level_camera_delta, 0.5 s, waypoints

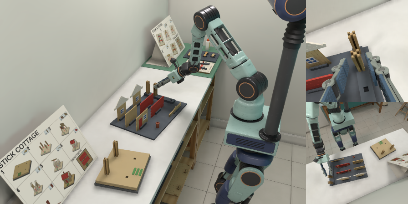R 38 914 1676, -66 64 39, 50 0 86, 39. Base. Camera 1023, 0 53 85, 100 0 0

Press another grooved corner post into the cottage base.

R489511507500500500500 B500500500
